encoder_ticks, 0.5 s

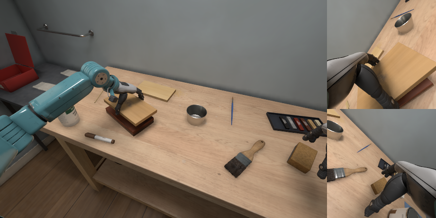R joints 50 49 -34 119 44 -93 44, 500 -261 165, 0 0 -100, 100 0 0, 96, tips 15 -12 123, 21 106 124, 4 106 125. L joints 46 53 -32 92 58 -66 -1, 562 362 92, 3 7 -100, -94 35 0, 96, tips 15 19 119, 22 -112 119, 4 -111 124. Torso joints 348. Base. Head 22 41. Camera 133 32 532, 70 28 -66, 37 -93 0
2622,2601,1657,3406,2547,988,2548,96,15,-12,123,21,106,124,4,106,125,2568,2649,1682,3092,2709,1292,2038,96,15,19,119,22,-112,119,4,-111,124,348,0,0,2048,2297,2519

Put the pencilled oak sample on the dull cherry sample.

2622,2601,1657,3406,2547,988,2548,96,15,-12,123,21,106,124,4,106,125,2563,2655,1688,3037,2747,1322,1959,96,14,-3,124,21,-98,123,4,-89,127,348,0,0,2048,2296,2519
